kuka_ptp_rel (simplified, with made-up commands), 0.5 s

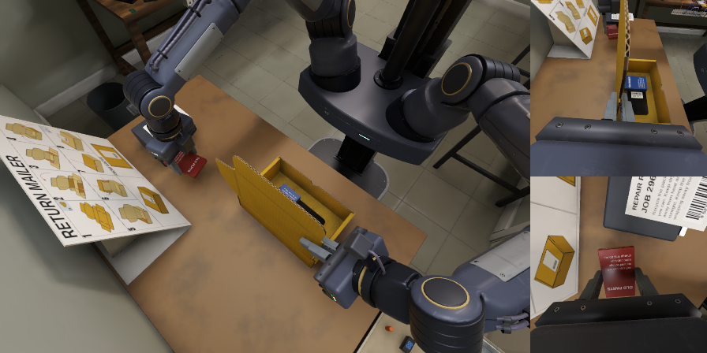R joints -16 52 -31 66 4 64 68, 603 -230 77, 1 0 -100, -96 -28 -1, 57. L joints 40 65 76 67 -33 78 -72, 578 140 166, -3 -77 -64, -100 5 0, 6. Torso joints 515. Base. Camera 713 165 643, -33 -33 -88, -68 74 -2

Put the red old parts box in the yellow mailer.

R: PTP_REL {A1 -7.84, A2 -13.60, A3 1.78, A4 21.03, A5 -7.24, A6 -6.55, A7 -11.63}
R: GRIP(47.0)
L: PTP_REL {A1 -0.08, A2 0.06, A3 -0.04, A4 -0.14, A5 -0.02, A6 0.05, A7 -0.03}
L: GRIP(0.3)
